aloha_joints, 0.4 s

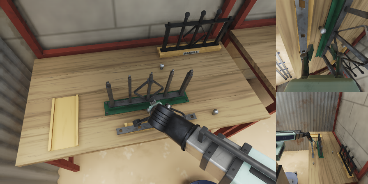R joints 55 74 34 34 -30 -57 -58, 302 -531 102, -16 -50 -85, 30 -84 44, 54. Torso joints 713. Base. Camera 461 -245 761, -12 -51 -85, -98 19 3
[0.966, 1.288, 0.034, 0.034, -0.521, -0.993, -1.011, 0.56, 0.713, 0.000, 0.000, 0.000]

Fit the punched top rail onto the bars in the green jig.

[1.070, 1.322, 0.042, 0.042, -0.187, -1.183, -1.131, 0.56, 0.713, 0.000, 0.000, 0.000]
